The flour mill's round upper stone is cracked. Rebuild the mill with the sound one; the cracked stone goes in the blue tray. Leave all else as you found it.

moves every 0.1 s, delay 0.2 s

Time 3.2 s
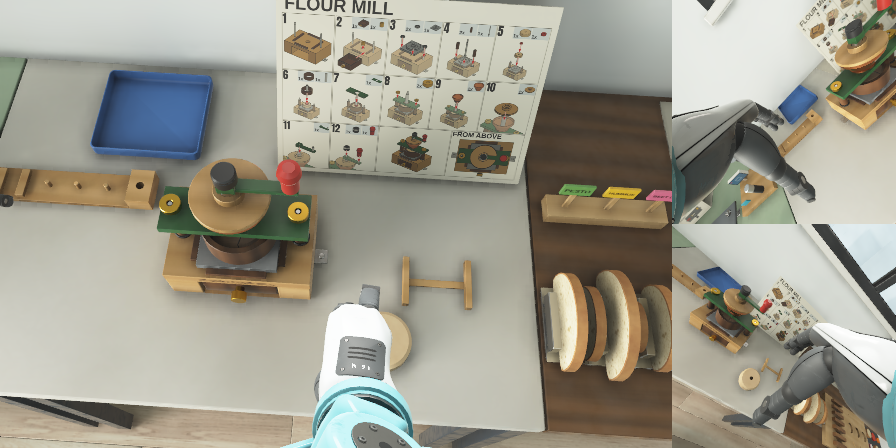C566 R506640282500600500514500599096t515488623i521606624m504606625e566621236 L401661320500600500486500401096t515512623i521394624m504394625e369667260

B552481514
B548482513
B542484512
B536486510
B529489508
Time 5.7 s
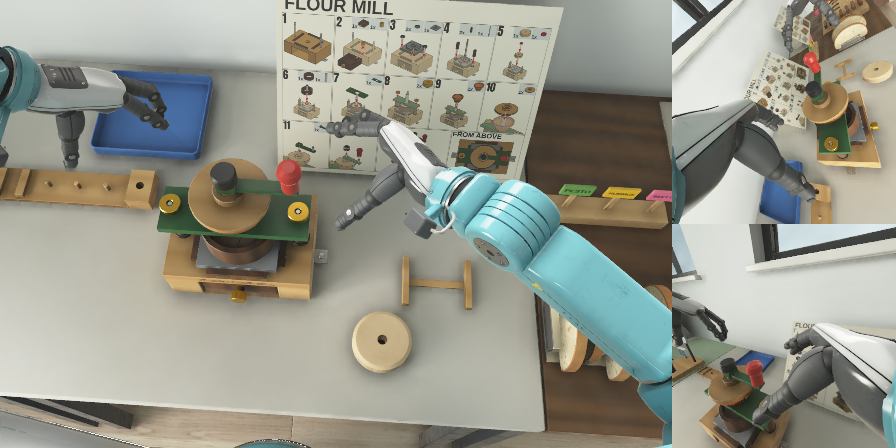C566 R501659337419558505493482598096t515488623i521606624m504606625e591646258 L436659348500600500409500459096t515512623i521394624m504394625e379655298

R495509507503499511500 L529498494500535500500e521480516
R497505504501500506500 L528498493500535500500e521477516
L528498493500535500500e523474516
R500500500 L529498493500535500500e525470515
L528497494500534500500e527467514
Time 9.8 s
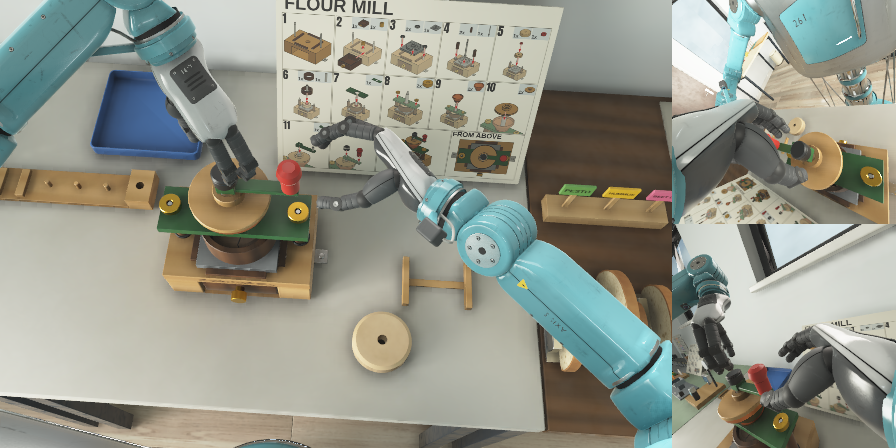C566 R498662340409542505495477597059t515510624i524584626m506583625e588651258 L465657342500600500430500571056t515489624i524419626m506418625e405626312

Rt500501500i500499500m500498500 Lt500499500i500502500m500501500
Rt500504500i500498500m500497500 Lt500493499i500504499m500504499
Rt500501500i500500499m500499500 Lt499500500i500501500m501500500
Lt500493499i500504499m500504499
Rt500499500i500501500m500501500 Lt500501500i500499500m500499500
R498502499 L501503499
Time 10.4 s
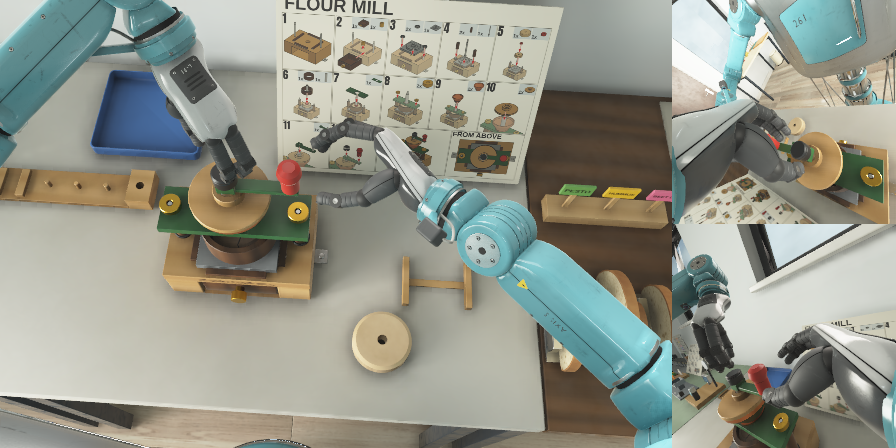C566 R498662340409542505495477597052t515513624i524581625m507581625e588651258 L465657342500600500430500571046t515484624i524423625m506422625e405626312

R493505499501500500500 L503508498
R486509499 L504514498
R481510500 L503519498e497508499
R481510501e489513507 L501520499
R484508501e490512505 L500516500
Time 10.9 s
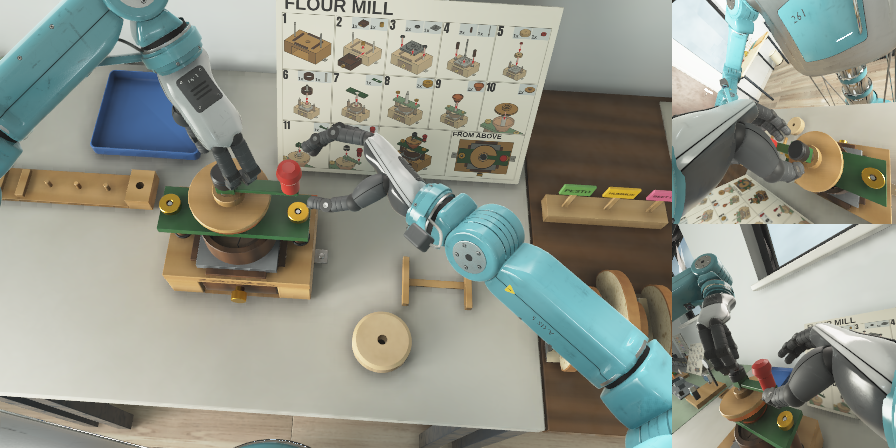C566 R493665340409542505495476597054t515513624i524582625m507581625e586655260 L466662341500600500430500571047t515484624i524422625m506422625e405629312

R490505501e493509503 L500510500
Re496505501
L500501500
R500500500
Rt500506500i500494500m500494500 Lt500495500i500505500m500505500
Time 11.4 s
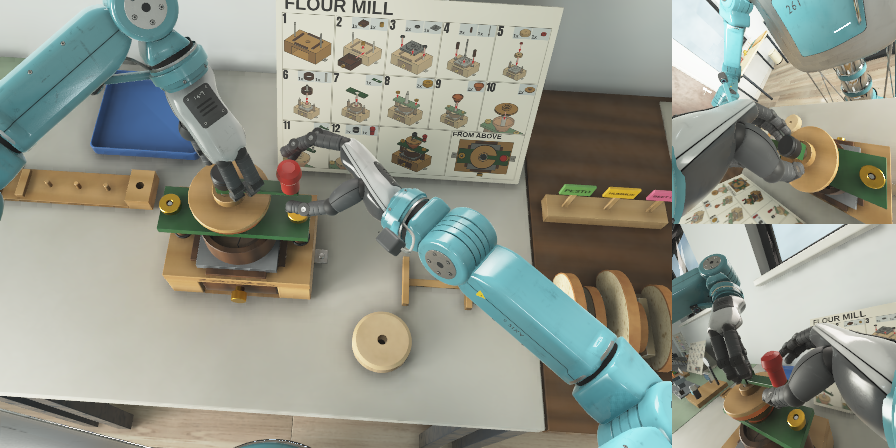C566 R488668340409542505495476597054t515513624i524582625m507581625e582658261 L466666341500600500430500571047t515484624i524422625m506422625e404631312

Rt500511500i500489500m500489500 Lt500489500i500511500m500510500
Rt500512500i500488500m500488500 Lt500489500i500511500m500511500
Rt500511500i500489500 Lt500498500i500501500m501500500
Rt500504499i500498499m500498499 Lt500495499i499501499m500501499
Rt500499500i500498500m500498500 Lt501491498i499503499m500502499
Rt500499500i500499500m500499500 Lt501487497i499507499m500507499
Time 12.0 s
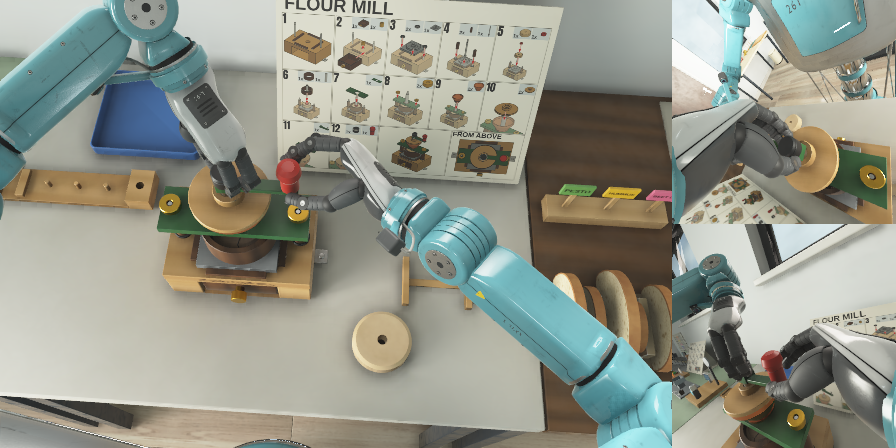C566 R488668340409542505495476597028t515525625i524568626m507569625e582659261 L466666341500600500430500571031t515475624i524430625m506430625e404631312

Rt500507499i499495500m500496500 Lt501491498m500505499
Rt501515497i499492499m500494498 Lt501491498i499508499m500504499
Rt499500500i500499500m500499500 Lm500504499
Rt500504499i500497499m500499499 Lt501490498
Rt501509498i499493498m500497499 Li500508498m500504499
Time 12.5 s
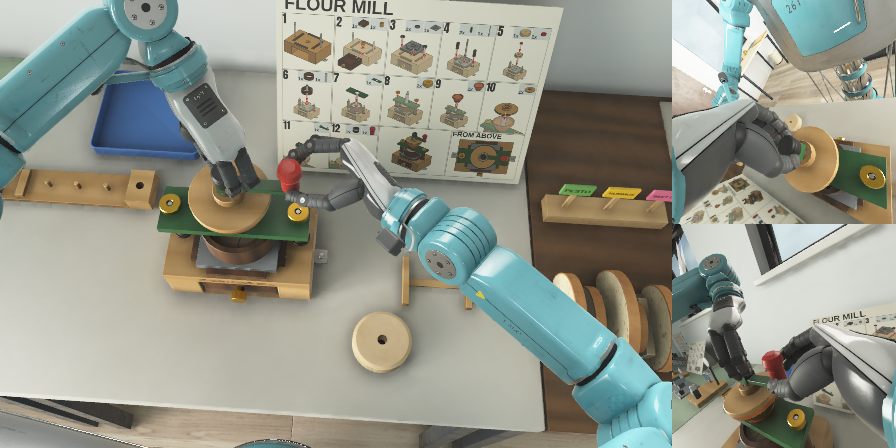C566 R488668340409542505495476597021t515529624i523566626m507564624e582659261 L466666341500600500430500571025t515472623i523431625m506433624e404631312

Rt501512497
Rt501513497i499492498m500495499
Rt501510497
Rt500507499i500494499m500498500 Lt501489497
Rt500504499i500495499m499500500 Lt501487497i498508498m500505499
Rt500503499i500496499m500501500
Rt500502499i500497499
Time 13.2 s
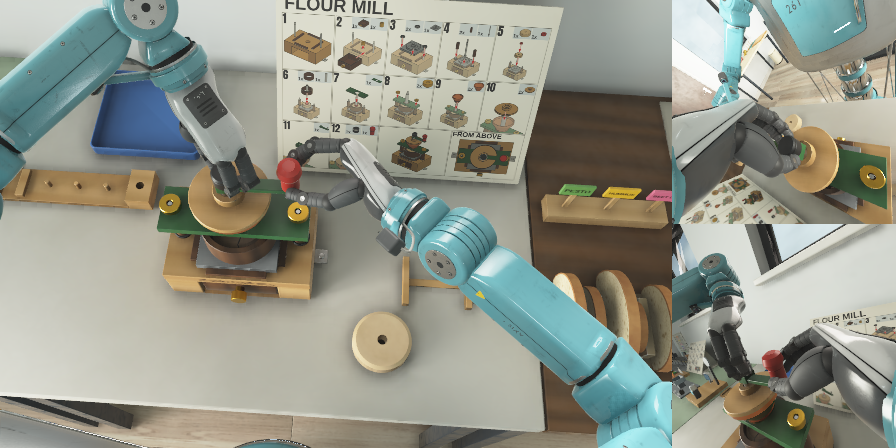C566 R488668340409542505495476597020t516529624i524566626m506562624e582658261 L466666341500600500430500571024t515472624i524432625m507433625e404631312

Rt500501500m500502501 Lt501484496i499510498m499507498
Rt500501500i500498500 Lt502481494i499512497m499508497
Lt502480494m499509497
Lt502482494m500508497
L500500500501497500500t502483495
Rt499501500m500501500 L500500500501483500500t502484496i498511498m500507498
L500500501500467500500i498510498
L499501500500454499500t502484496m500506498
Rt500501500 L499501500500446499500t502485496i498509497
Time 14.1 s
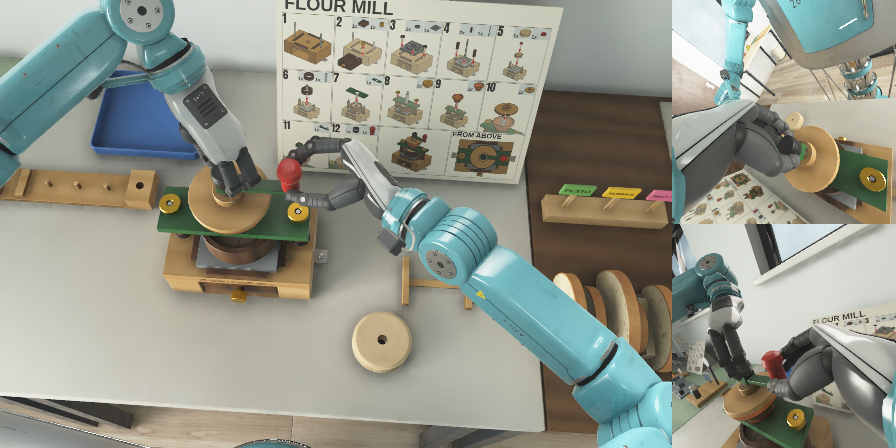C566 R488668340409542505495476597023t515527624i524566626m506565625e582658261 L466666341499600501419499559024t515472624i525433626m506434625e397633311

L500501500500444499500t502489497i498507498m500504499
L501501500500445499500t502492498i498505498m500502499
L501501500499446499500t502493499i499505499e481495495
L500501500499446499500t502490498i499506499
L500501500500445499500t502484496i499508499m500505499
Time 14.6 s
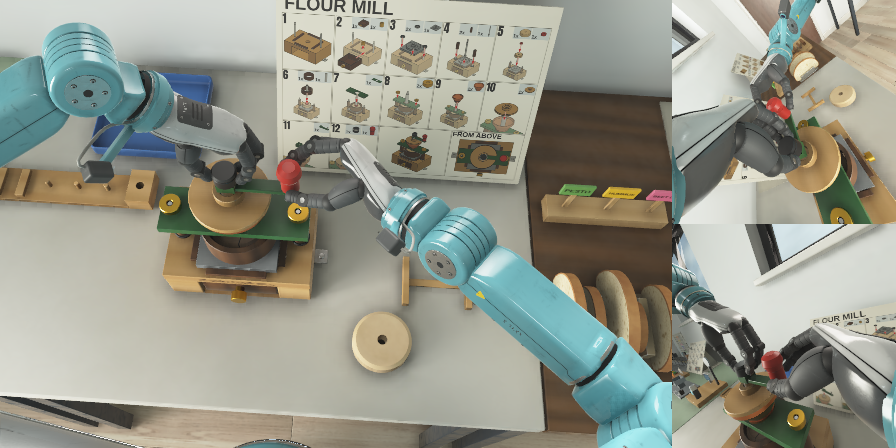C566 R488668340409542505495476597024t515526625i524565626m506565625e582658261 L466666341499600501405500468025t515473624i524433625m506434625e379636306

L501501500500444500500t503482495i499509498m500506498
L501501501500443500500t503484496m500505499
L501501501500442500500t503488497i499507498m500504499
L501501500500442500500t503490497i499506498m500503499e546487510
L501501500500443501500t503492498i499505498m500502499e546468510
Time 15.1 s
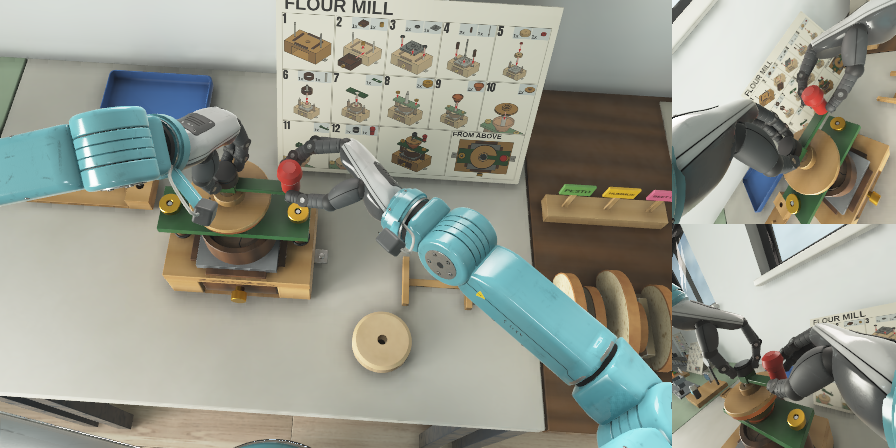C566 R488668340409542505495476597024t515526625i524565626m506565625e582658261 L466666341500600500475500403024t514473624i524433626m507434625e391636309

L500501500500443501500i499504499e547460507
L500501500500443501500t504488497i499506499m500503499e548457502
Re500499500 L500500500499447501500t505481495i498509498m499506498e544458497
L499500501499453501500t504480494i498510497m499507497e537465493
L499500500500467500500t502492498i499504499m500503499
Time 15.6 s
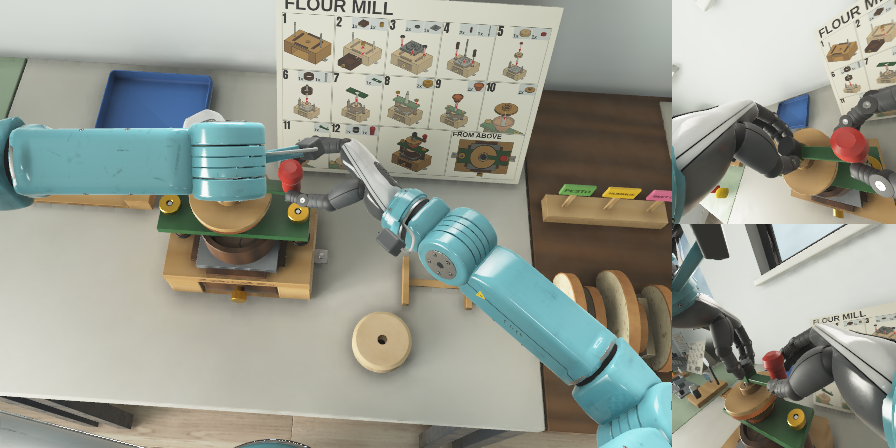C566 R488668340409542505495476597024t515526625i524565626m506565625e582659261 L466666341501600501569500427025t514473624i524433625m507434625e414617312

L499500500500484500500t499501500i500499500m501499500e512492497
Ri500499499 L500500500499508501500t500502500m501498500e498487499
Re500500500 L500500500500529501500t500502500i500498500m500497500e485471498
L500500500500545500500t500502500i500497500m500497500e471469499
L499500500499553500500t500504500i500495500m500495500
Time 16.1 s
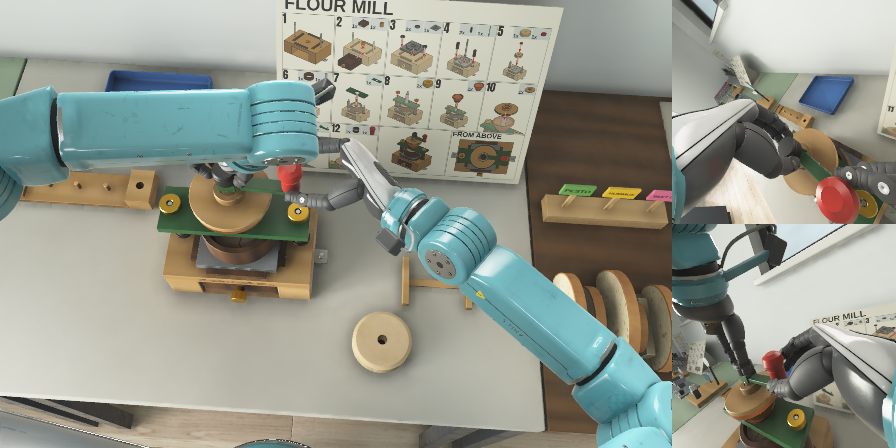C566 R488668340409542505495476597024t515526625i524565626m506565625e582659261 L466666342500600501585500448028t514475624i524432625m507433624e417607311

Rt500502499 L499500500499556500500t500507500i500493500m500493501
Rt500503499i500498500 L499500500500557500500t501508500
Rt500504499m500499500 L500499500500558500500t501504500
Rt501506499i499496499m500498499 L500499500500557500500m500498500e449505493
Rt501509498i499495499m500497499 L500499500500554500500t500499500
